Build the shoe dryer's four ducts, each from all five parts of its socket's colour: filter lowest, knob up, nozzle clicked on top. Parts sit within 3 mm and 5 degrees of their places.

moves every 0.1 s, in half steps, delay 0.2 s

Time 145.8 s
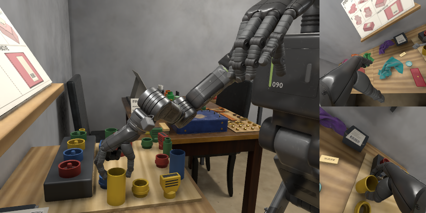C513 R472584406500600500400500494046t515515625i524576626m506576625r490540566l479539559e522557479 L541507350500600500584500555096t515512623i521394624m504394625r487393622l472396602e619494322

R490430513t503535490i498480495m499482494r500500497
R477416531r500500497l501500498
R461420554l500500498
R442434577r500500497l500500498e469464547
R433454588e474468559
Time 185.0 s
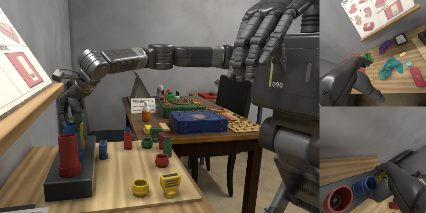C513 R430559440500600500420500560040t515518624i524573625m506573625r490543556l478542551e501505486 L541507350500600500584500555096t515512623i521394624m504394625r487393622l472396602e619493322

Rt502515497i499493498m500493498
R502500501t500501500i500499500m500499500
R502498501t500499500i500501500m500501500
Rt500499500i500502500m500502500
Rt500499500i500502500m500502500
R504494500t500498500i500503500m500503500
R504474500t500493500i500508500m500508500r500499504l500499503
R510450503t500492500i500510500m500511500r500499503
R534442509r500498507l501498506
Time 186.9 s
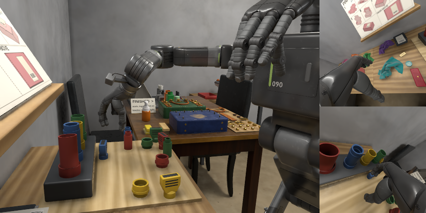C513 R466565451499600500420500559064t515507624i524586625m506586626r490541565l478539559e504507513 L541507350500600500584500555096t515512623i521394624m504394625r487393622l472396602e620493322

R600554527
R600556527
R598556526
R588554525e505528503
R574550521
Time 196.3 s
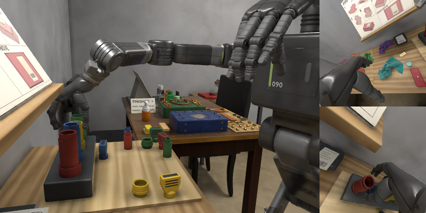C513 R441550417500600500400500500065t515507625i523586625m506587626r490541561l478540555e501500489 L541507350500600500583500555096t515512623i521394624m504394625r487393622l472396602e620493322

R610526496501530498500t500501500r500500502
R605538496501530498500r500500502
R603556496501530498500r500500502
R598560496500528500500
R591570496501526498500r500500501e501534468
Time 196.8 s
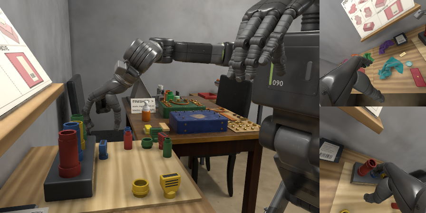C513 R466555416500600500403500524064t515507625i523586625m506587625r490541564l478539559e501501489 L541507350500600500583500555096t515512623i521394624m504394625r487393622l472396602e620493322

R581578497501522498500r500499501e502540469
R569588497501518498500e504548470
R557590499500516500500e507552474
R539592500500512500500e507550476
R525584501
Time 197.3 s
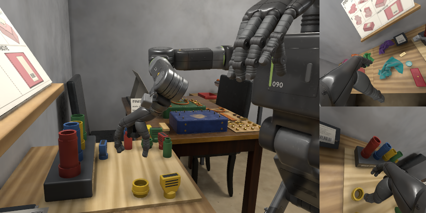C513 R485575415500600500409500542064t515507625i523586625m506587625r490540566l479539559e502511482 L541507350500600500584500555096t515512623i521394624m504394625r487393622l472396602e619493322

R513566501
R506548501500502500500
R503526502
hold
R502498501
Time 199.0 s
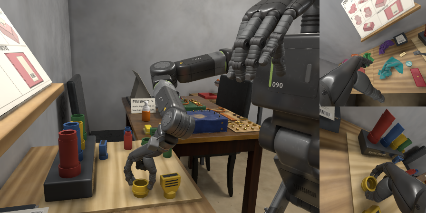C513 R488596415500600500411500545044t515515625i524574626m506574626r490540566l479539559e505523478 L541507350500600500584500555096t515512623i521394624m504394625r487393622l472396602e619494322

Rt501512498i500495499m500495498r500500499l500500499
R500484504t501523495i499490498m500491497r500500497l501500497
R496462507t502530492i499486496m500487495e493474508
R482436515t502528493r500500497
R464422530t502529492i498484496m500484495r500500497l501501498
R444420546l501500498
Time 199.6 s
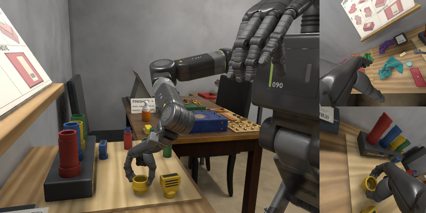C513 R487590416500600500411500545040t515518624i524573625m506574625r490540563l479539556e503519480 L541507350500600500584500555096t515512623i521394624m504394625r487393622l472396602e619494322

R428430557t502522495i498489498m499489497r500500497l500500498
R420438564t502521495r500501497l500500498e494460564
R419442566t502521496l500500498e497462559
R419442566r500501497l500501498e500464558
R419444566e503472553
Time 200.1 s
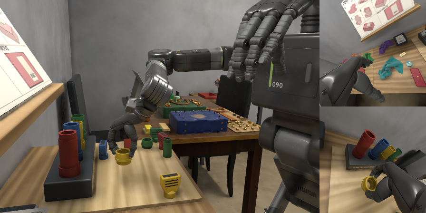C513 R469573429500600500411500545041t515517624i524573625m506573625r490541559l479540553e501509495 L541507350500600500584500555096t515512623i521394624m504394625r487393622l472396602e619493322

R416442566e505474550
R416440566r500501499l500501499e507472544
R419442566
R420442564
R420442564r500502499
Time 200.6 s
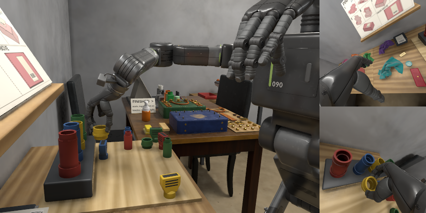C513 R448559445500600500411500545041t515517624i523573625m506573625r490542556l478541551e502502506 L541507350500600500584500555096t515512623i521394624m504394625r487393622l472396602e620493322

R417442565
R424458561
R433488553t502524495l500501500
R453516539t502526494i499487498m500488497
R474530520t502529493i499486497m500486496
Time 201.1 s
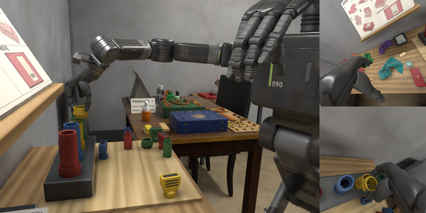C513 R429549460500600500411500545041t515517624i523573625m506573625r490543556l478541551e503500509 L541507350500600500584500555096t515512623i521394624m504394625r487393622l472396602e620493322

R491526507t502530492i499485497e499508497
R502514501t502523495i499489498m500489497e498498496
R504500500t502522496m500490497e500500500
Re500502500
hold
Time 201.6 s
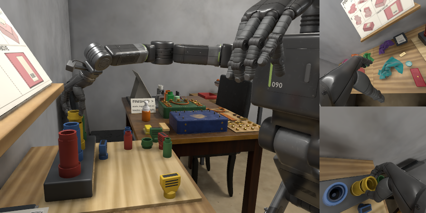C513 R425554463500600500411500545041t515517624i524573626m506573625r490544556l478542551e503501509 L541507350500600500584500555096t515512623i521394624m504394625r487393622l472396602e619494322

hold
R501498498
R499500497
R499500497
R501500498
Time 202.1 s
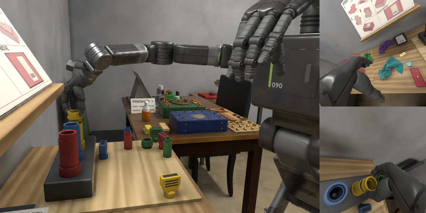C513 R425555462500600500411500545041t515517625i524573626m506573625r490544556l478542551e503502509 L541507350500600500584500555096t515512623i521394624m504394625r487393622l472396602e619494322

R503502499
R503506499
R502506501
R502508501
R503508502t503523495m500489497
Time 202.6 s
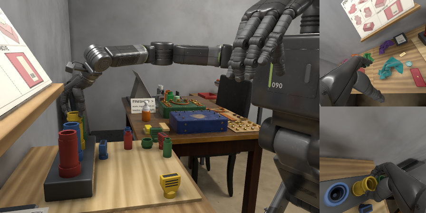C513 R424556462500600500411500545041t515517625i524572626m506573625r490544556l478542551e502502508 L541507350500600500584500555096t515512623i521394624m504394625r487393622l472396602e619494322

R504510500
R502508501t502522495i498489497m500490497
R502508501
R503506502
R504504500
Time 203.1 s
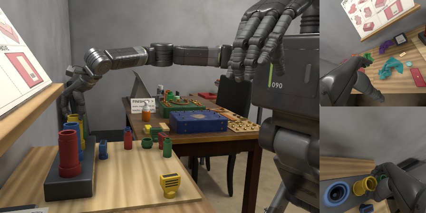C513 R424559462500600500411500545041t516517625i524573625m506573625r490544556l478542551e502504508 L541507350500600500584500555096t515512623i521394624m504394625r487393622l472396602e619494322

R504504500
Rt502523495m500489497
Rt502526493i498487497m500488496
Rt502529493i498485497m499486496
Rt503530492
R502502501t501516497i499492498m500493498
R502500501t501500500i501500500m501500500
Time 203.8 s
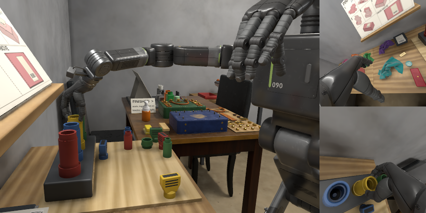C513 R424559462499600500411499545041t516517624i523573625m506573625r490544556l478542551e503504508 L541507350500600500584500555096t515512623i521394624m504394625r487393622l472396602e619494322

Rt500499500i500501500m501501500
R503498499t500499500i500502500m500502500
Rt500499500i500502500m500502500
Rt500498500i500503500m500503500
R502484501t500492500i500509500m500509500r500498504l501498502
R503460502t499492500i500511500m500511500r500499503l500499503
R519442511t499494500m500508500r500498507l501498505
R545442527r500499504l500499503e512472549
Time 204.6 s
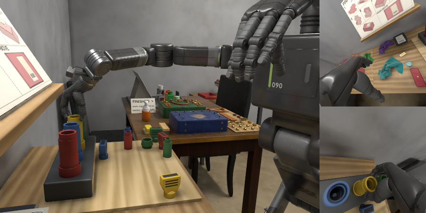C513 R424557463500600500411500545058t516509625i524582625m507583625r490542558l478541553e503503509 L541507350500600500584500555096t515512623i521394624m504394625r487393622l472396602e619494322

R569468544r500500504e522478576
R582504554r500500502l500500502
R589536558t500501500r500500502
R591548559
R592552560r500500502l500500502
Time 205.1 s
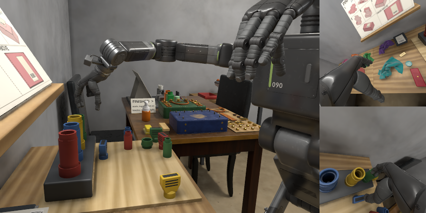C513 R439553473499600500411499545065t515507624i524586625m507586625r490541564l478540557e508500527 L541507351500600500584500555096t515512623i521394624m504394625r487393622l472396602e619494322

R592548560r500499501
R592548557r500499501
R592548557r500499501l501499501
R592548557
R592548560
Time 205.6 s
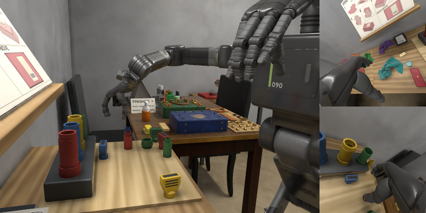C513 R461565488499600500411499545064t515507624i524586625m507586625r490540566l478540559e521505546 L541507351500600500584500555096t515512623i521394624m504394625r487393622l472396602e619494322

R590548556
R588552555
R576558548
R559566538
R538566523
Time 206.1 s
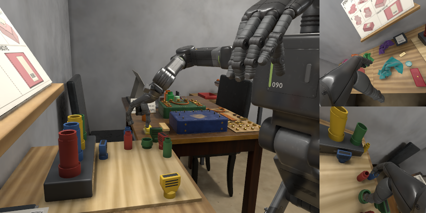C513 R483579502499600500411499545064t515507624i524586625m507586625r490540566l479539560e536506560 L541507351500600500584500555096t515512623i521394624m504394625r487393622l472396602e619494322

R520556510
R506536501
R503516499
hold
hold
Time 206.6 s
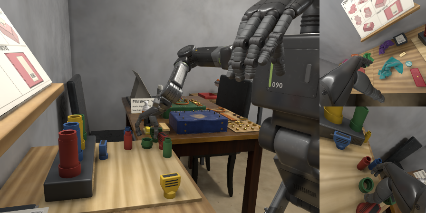C513 R488591505500600500411500545064t515507624i524586625m507586625r490540566l479539560e536507560 L541507351500600500584500555096t515512623i521394624m504394625r487393622l472396602e619494322

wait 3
R499496497
hold
hold
R501498498
hold
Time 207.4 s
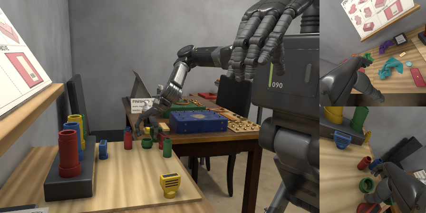C513 R488591505500600500411500545064t515507624i524586625m507586625r490540566l479539560e536507560 L541507351500600500584500555096t515512623i521394624m504394625r487393622l472396602e619494322

hold
R501512498t500505500i500495500m500495500
R502524497
R504526498i500495500m500495500
R501518498t500504500i500495500m500495500
Rt500504500i500495500m500495500
R501502498t500504500i500495500m500495500
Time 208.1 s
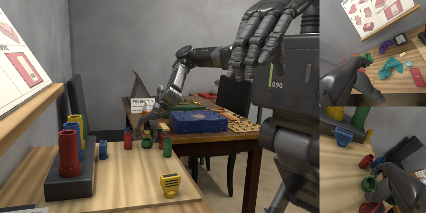C513 R488595505500600500411500545053t515512624i524581625m507580625r490540566l479539560e534508558 L541507351500600500584500555096t515512623i521394624m504394625r487393622l472396602e619494322

Rt500504500i500495500m500495500
Rt500504500i500495500m500495500
Rt500504500i500495500m500499500
Rt500501500i500499500m500499500
Rt501511498i499496499m500494498r500500499l500500499
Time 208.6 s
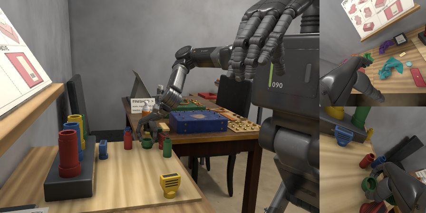C513 R488596505500600500411500545043t515516625i524574626m507575626r490540566l479539560e534508558 L541507351500600500584500555096t515512623i521394624m504394625r487393622l472396602e619494322

R500486500t502522496i499491498m499489497r500500497l500500497
R498462499t502530492i498486497m499485495l501500497
R490436497r500500497
R479416492t502529492i499485497m500484495r500500497l501501497
R463406487
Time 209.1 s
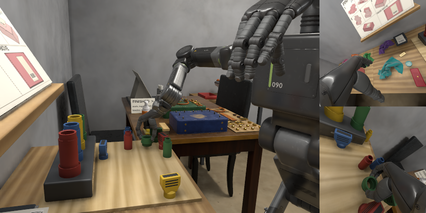C513 R487590505500600500411500545040t515518624i523573625m506574625r491540563l479539557e536507560 L541507351500600500584500555096t515512623i521394624m504394625r487393622l472396602e619494322

R448404483r500500497
R433412479r500500497l500500498
R421422476
R413432474e452494467
R407438472r499501498l500501498e448490459
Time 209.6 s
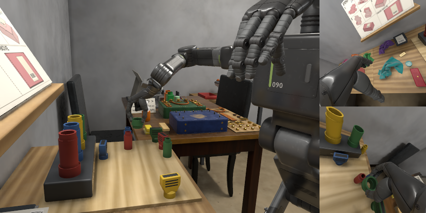C513 R473568501500600500411500545040t515518624i525573625m507574625r491540559l479540553e533506558 L541507351500600500584500555096t515512623i521394624m504394625r487393622l472396602e619494322

R405444471e444486453
R405452471e444490445
R402454469e444486441
R400460468r500502499l500501499
R397462469
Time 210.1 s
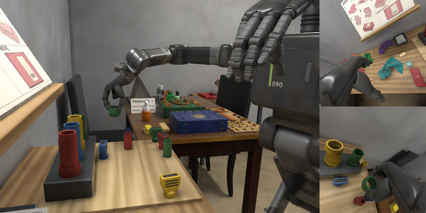C513 R449556494500600500411500545040t515518624i525573625m507574625r490541557l479541551e520503546 L541507351500600500583500555096t515512623i521394624m504394625r487393622l472396602e619494322

R397468469
R405480471
R415496475
R437512481
R462522489
